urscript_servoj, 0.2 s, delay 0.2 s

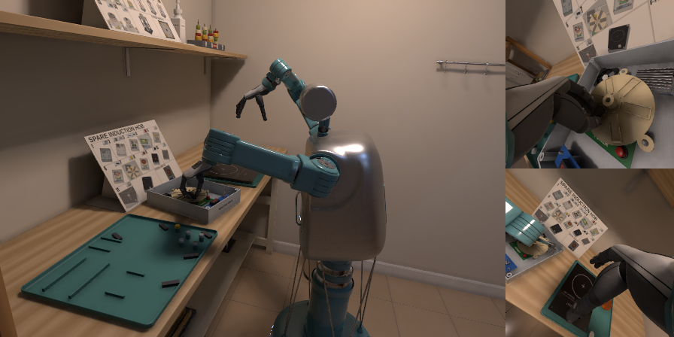R joints 154 36 -85 110 104 -98 75, 425 -121 330, 0 0 -100, 100 0 0, 96, tips 15 -12 123, 21 106 124, 4 106 125. L joints 121 21 -109 99 72 -95 121, 573 133 51, 1 2 -100, -71 -70 -2, 18, tips 15 -30 124, 24 -64 125, 7 -63 126. Torso joints 191. Base. Camera 82 1102 529, 24 -92 -32, -96 -27 6
servoj([2.6812, 0.6278, -1.4836, 1.9147, 1.8190, -1.7129, 1.3128]) # right
rq_move(0) # right
set_thumb([0.015, -0.012, 0.123]) # right
set_index([0.021, 0.106, 0.124]) # right
set_middle([0.004, 0.106, 0.125]) # right
servoj([2.1157, 0.3585, -1.8996, 1.7348, 1.2553, -1.6657, 2.1157]) # left
rq_move(207) # left
set_thumb([0.015, -0.030, 0.124]) # left
set_index([0.024, -0.064, 0.125]) # left
set_middle([0.007, -0.063, 0.126]) # left
set_torso([0.191])
set_base([0.000, 0.000, 0.0000])

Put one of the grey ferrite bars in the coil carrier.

rq_move(240) # left
set_thumb([0.015, -0.032, 0.124]) # left
set_index([0.023, -0.055, 0.125]) # left
set_middle([0.007, -0.053, 0.126]) # left
set_base([0.000, 0.000, -0.0001])
